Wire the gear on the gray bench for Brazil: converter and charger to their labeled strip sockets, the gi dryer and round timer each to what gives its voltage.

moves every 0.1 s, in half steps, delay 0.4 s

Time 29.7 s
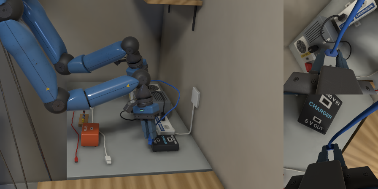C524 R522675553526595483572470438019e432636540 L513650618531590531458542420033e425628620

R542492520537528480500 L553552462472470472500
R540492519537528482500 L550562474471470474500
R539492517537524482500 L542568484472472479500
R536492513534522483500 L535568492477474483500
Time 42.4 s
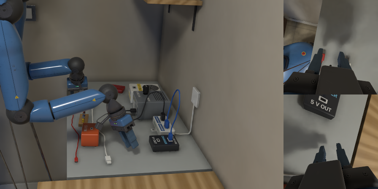C524 R503685550545588488556461427032e402644532 L431685657496589545597494521043e355642638

R500466500e500464500 L500466500e502464501
R500482500e500478500 L500482500e502478501
hold
hold
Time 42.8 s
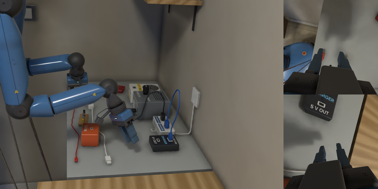C524 R503677550545588488556461427032e402637532 L431677657495589545597494521043e355635638

hold
hold
R494500498494496504500 L503500499
R491502497488490508507 L505502498499500502500
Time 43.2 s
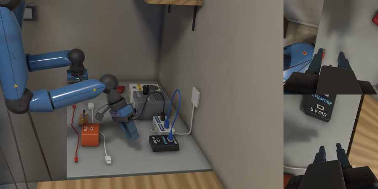C524 R503675550545588488556461427032e402634532 L431675657495589545597494522043e355632638

R486508493481484512500 L510504495
R481510489474478518512 L517506494501498503500
R475510486468474522500 L520508492
R475510486466472524512 L520508492501498503500
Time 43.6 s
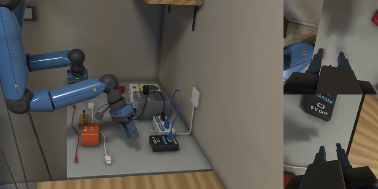C524 R502675550543589486560460431032e402634532 L432675656495589545598495521043e356632637

R473510486466472524500 L520508492
R473508486466472524505 L520508492499498502500
R474508484465472525500 L520508492499498502500
R476506485467472526500 L520508492
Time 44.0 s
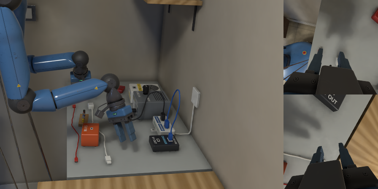C524 R497678547533590472578457454049e404634533 L436677655493589545597497523043e361633637

R475506486467472526500 L520508492499498502500
R475504486467472526500 L520508492501498503500
R476504485468472524500 L520508492501498503500
R476504485468472524503 L520508492
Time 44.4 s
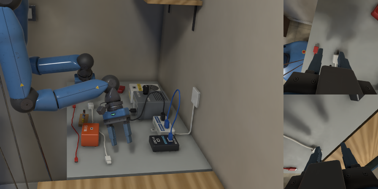C524 R491680543524586455592465484054e405634535 L441679653491589545597498524043e367634637

R477502487468474524500 L518508492499498502500
R481500489472476524500 L515506493
R486500491479482518500 L513504494500498500500
R491500495486490510500 L508502496
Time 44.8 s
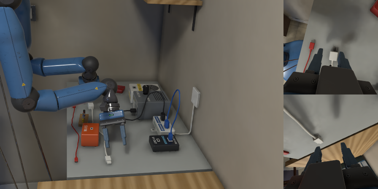C524 R486681540521576438598483512054e405634535 L445681652489588545597499525043e373634636

R494500498494496504500 L503502499
hold
R498500499500500500500
L500498500
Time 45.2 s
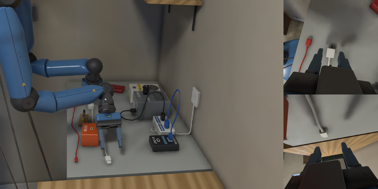C524 R483681538520567429596499527057e405634536 L448682651487588545596500527043e377634635

hold
hold
R501514503 L500508500
R501530503 L500518500
R501538503500502500500 L500532500500498500500
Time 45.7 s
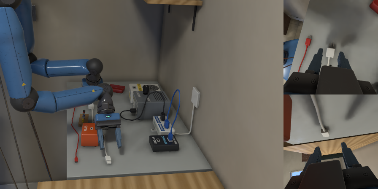C524 R482681538520567428596500527057e404634536 L448682651487588545596500527043e377634635

R499540502 L502542501
R500536500 L502540501
R500526500 L500532500500500500500
R500514500 L500520500
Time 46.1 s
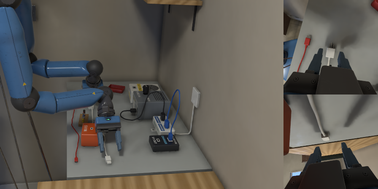C524 R483687538520567428596500527057e406633537 L448686651487588545596500527043e377634635

R500506500 L500508500
hold
hold
R500502500502500501460 L500504500500500500460
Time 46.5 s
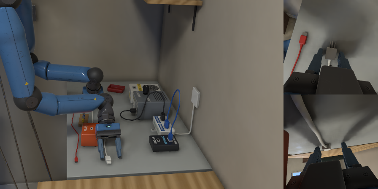C524 R483693538520567428596500526057e407633537 L448693651487588545596500528043e377634635

R500502500502500501460 L500502500500500500460
R500502500500500500460 L500502500500500500460
L500502500500500500460
hold
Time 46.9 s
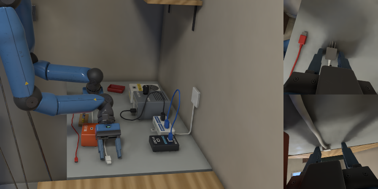C524 R483693538520567428596500526057e407633537 L448693651487588546596500528043e378634635

R500502500502500501460
R498502499500500500470
R501502498500500500500
hold
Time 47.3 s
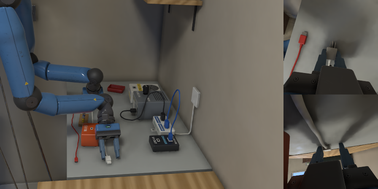C524 R483693539520567428596500526030e407633538 L448693651487588546596500528024e378634635

hold
hold
hold
R501492498 L500492500
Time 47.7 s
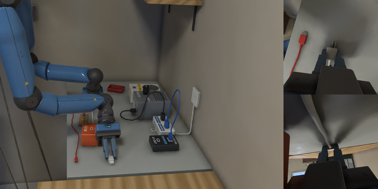C524 R483693539519567428596500526019e407633538 L448693651487588546596500528024e378634635

R500480500 L500480500
R502464505503502497500 L500462500500502500500
R506452513505506493500 L498448499500504500500
R512450526509510486500 L498444499501508498500
R520452539517516478500 L498444499501514496500
R525458552523522472500 L496448500502520494500
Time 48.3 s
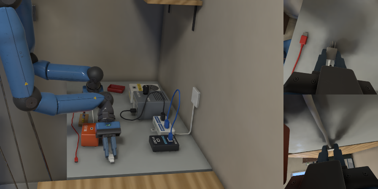C524 R483688539520568429597499526019e406633537 L449689651487588545596500527024e377634635

R529462560526524469500 L493452502502522494500
R530464562526524469500 L487456501503524497500
R528464562529526468500 L483458500505524498500
R524466562529526468500 L479462499505526498500
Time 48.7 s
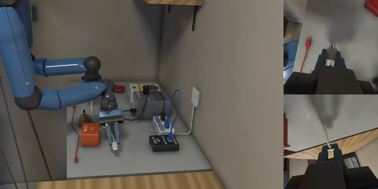C524 R487678547522573435597482513019e409633539 L448677650495588547599497517024e373634636

R521466565529524468500 L475468497505528498500
R517464568530522466500 L472472496505528498500
R512466571531522469500 L471476491505528498500
R507466577533522469500 L470482489504530500500
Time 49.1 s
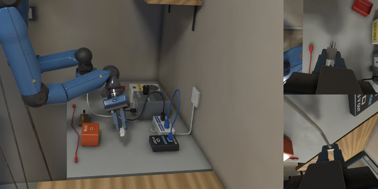C524 R493670561529579447590458488019e413631544 L444667650506587549600494497024e364634638

R504466581533520469500 L471484487506532500500
R501470584533520469500 L471486485506532500500
R500472587535520470500 L472486483504532500500
R498476585534518472500 L474488484502530501500
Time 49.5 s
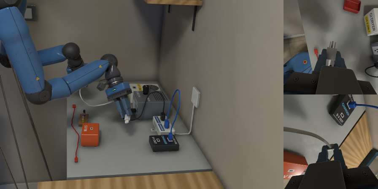C524 R496662578541582460573444461019e415630548 L438662649519585550596493475024e353631643

R497480578531516475500 L478490485502526501500
R496486556523512483500 L483492489502520501500
R499490538515506488500 L488494493502514501500
R500496517508502495500
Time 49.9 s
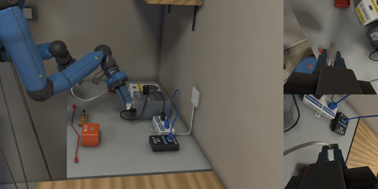C524 R496656597555580474553443437019e414629552 L432659645531583547587495452024e343627651

R500498504
hold
hold
hold
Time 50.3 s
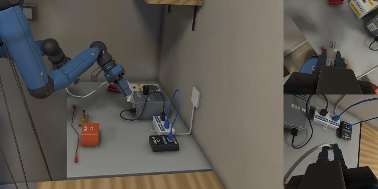C524 R495654606561577480543447427019e414629555 L429658643536582544581496442024e340625655

B500506500
B500516500
B500527500
B500536500
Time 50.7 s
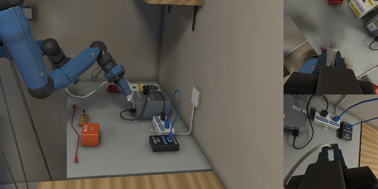C524 R495654606561577480543447427019e414629555 L429658643535582544582496442024e340625655

B500543501
B500547501
B501548500
B501545500
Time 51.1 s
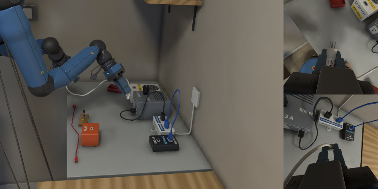C524 R493654615561577481543448427019e412629565 L427657653535582545582496442024e338625666

B500541500
B500534500
B500525500
B500515501
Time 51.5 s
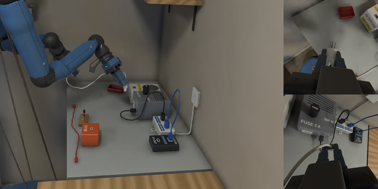C524 R489654638561577480543447427019e408629586 L423658675535582544582496443024e334625686

hold
R501500492
hold
hold
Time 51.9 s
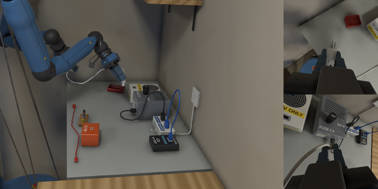C524 R487654650561577480543447427019e406629598 L421658688535583544582495443024e331625698

hold
hold
R506502519507504498500 L505506504500504500500 B500500500
R513506535517508496500 L511514500503510499500
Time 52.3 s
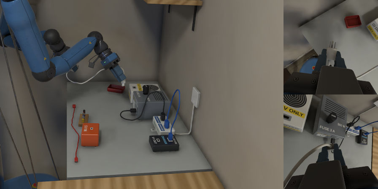C524 R487654648561577481544448427019e406629598 L421658686535582545582496443024e331625698

R523512558528514493500 L520522497505518498500
R532516580537518492500 L527530497508524496500
R535520596541522492500 L529538502508526496500
R535522601546522491500 L531540503508528496500
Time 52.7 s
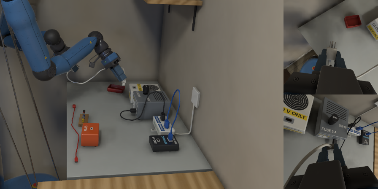C524 R488655653561577483540451423019e407628599 L422659687537582544580496440024e331625697

R534528594545520493500 L530538500506528496500
R528536581541518494500 L526532499506524496500
R519534558531514497500 L518522498506518496500
R510526536522508499500 L510514497503512497500
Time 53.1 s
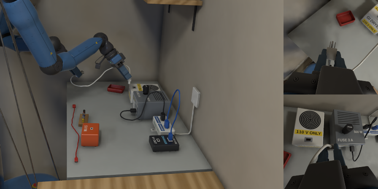C524 R496659672564576496524475406019e413623609 L429667687547578541566499425024e328624696

R504512517 L505506498
L500502500500502500500
R498500499
hold
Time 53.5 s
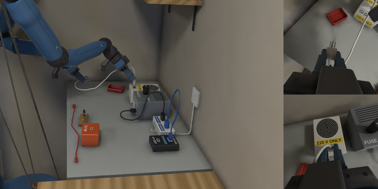C524 R500666686566574507513498401019e417618616 L433673687555575536555500417024e326623694

L501498498
hold
R503504499
R504512495
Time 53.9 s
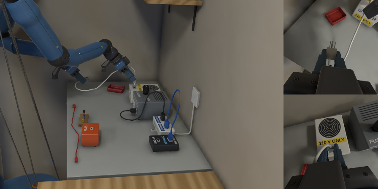C524 R500667687566574508513499401019e417618616 L433673687555575536554500416024e326623694

R502516494
R501514496
R501514498
R500518500
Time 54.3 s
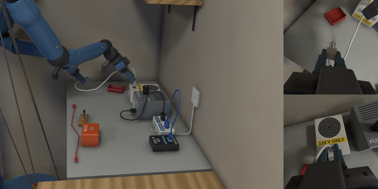C524 R501668686566574508513499401019e417618616 L433673686555575536554500416024e326623694

R500524500
R500534500500500504500
R501544498
R503540497497500507500
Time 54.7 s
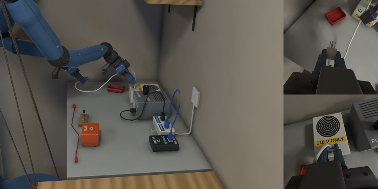C524 R501671686567574508513499401019e417618616 L433673686555575536554500416024e326623694

R501542496
hold
hold
hold
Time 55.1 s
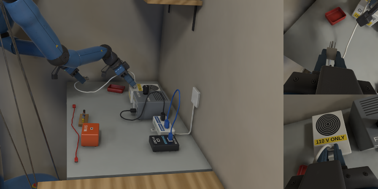C524 R500674686567574508513499401019e418617616 L433673686555575536554500416024e326623694

R501528496
R501518496498500506500
R501508496499500504500
R501500498
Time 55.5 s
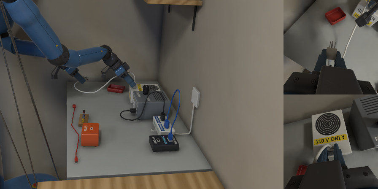C524 R500674686567574508513500401019e418617617 L433673686555575536554500416024e326623694

R501496498499500502500
hold
hold
R501496498498502499513
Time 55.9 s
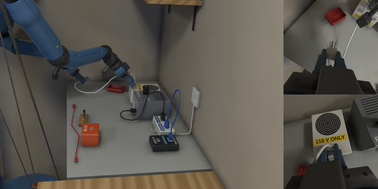C524 R501674686566574508513500401019e417618616 L433673687555575536554500416024e326623694

hold
R501496498501500498500
hold
R498500499
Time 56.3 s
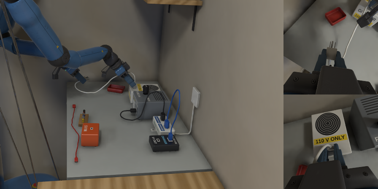C524 R501674686566575508513499401019e417618616 L433673687555575536554500416024e326623694

R491492501
R483484500
R471470498
R464460493499502502496 L503500497
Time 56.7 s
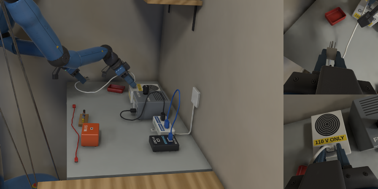C524 R501673685567574508513500401032e417618615 L433673686555575536554500416024e326623694

R465464479503504503500 L515500488499504502500
R475474463508508507488 L532500478499506504500
R499490451513514511500 L554500463499510504500
R528502447517516511481 L572500450498514506500
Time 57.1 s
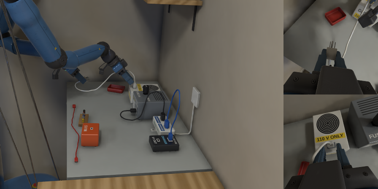C524 R495667685566575508512499401032e413621613 L434673686555575536554500416024e327624694

R559506456520516510500 L578500446497514507500
R581502471522516510495 L576500449497514507500
R592498481522516508500 L571500454495514507500
R597494485523514506495 L565500458495512507500
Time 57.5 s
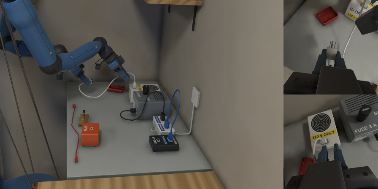C524 R494664675562578509503510401013e411625605 L445673679555578531548501412024e338629690

R597488485525512507500 L565498458495514507500
R597486481527512508500 L570496456493516506500
R593490473529514509500 L576496451493516506500
R587496468531514509500 L579496448493516506500
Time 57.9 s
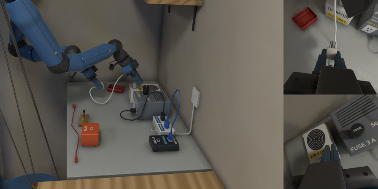C524 R515664670558580516490526404000e423621606 L461674668553581523539501408024e355633683

R576500467528514506500 L576494445497516509500
R566504467522516504500 L568492449498514510500
R548506475516512502500 L549492461500510506500
R530504483510508502500 L529492474500506504500
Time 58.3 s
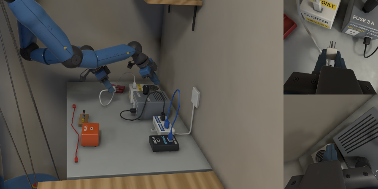C524 R535662665554579528478545414000e437613605 L478673658551585513527498404024e373634676

R512500492 L513494488
hold
hold
hold
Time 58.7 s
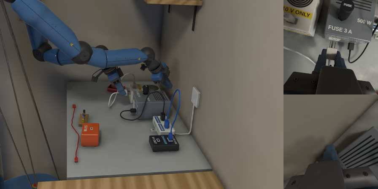C524 R547664659555577533469555423000e444608603 L489672649547588509519500402024e387631671

R500516500 L503524499
R500532500 L505546498
R498534499 L506550500
R496528499 L504544500
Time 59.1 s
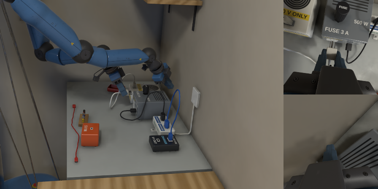C524 R547663659555577533469556423000e445608603 L490671649547588509519500402024e388631671

R492518499 L503538499
R492508499 L502530501
R492504499 L502520501
R494504498 L502512501
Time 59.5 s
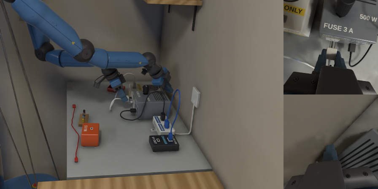C524 R547671659555577533469555423000e446606603 L491682648547588509519500402024e389631670

L502504501
L504502501
L512500502
L520498503
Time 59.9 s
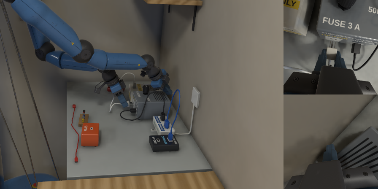C524 R546671659556576533469556423000e445607603 L492687648547588509519500402024e389631670

L524498505
R492506499 L532498506
L530500505501500496500
R490508498 L532500506501500492500
